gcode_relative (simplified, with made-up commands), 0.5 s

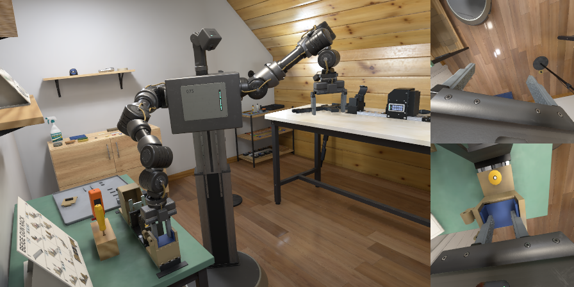R 653 -182 959, -1 0 -100, -52 86 1, 36. L 353 513 1281, 0 0 -100, 0 100 0, 110. Base. Camera 1572 29 1527, -96 0 -27, 3 100 -9

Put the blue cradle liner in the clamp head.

T1 G91 G1 X0.3 Y-0.8 Z-6.0 A0.0 B0.0 C0.0 S43.8
